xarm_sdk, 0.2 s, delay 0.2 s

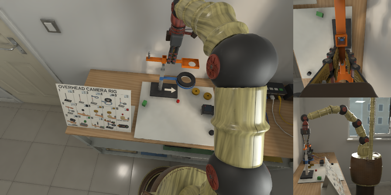R 647 308 1150, 0 0 -100, 96 27 0, 15. Camera 43 221 1729, 48 19 -86, 36 -93 0
arm.set_servo_cartesian([646.7, 308.0, 1150.0, 180.0, -0.2, 105.4])
arm.set_gripper_position(100)

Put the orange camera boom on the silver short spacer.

arm.set_servo_cartesian([646.5, 307.3, 1134.6, 179.9, -0.2, 105.4])
arm.set_gripper_position(40)
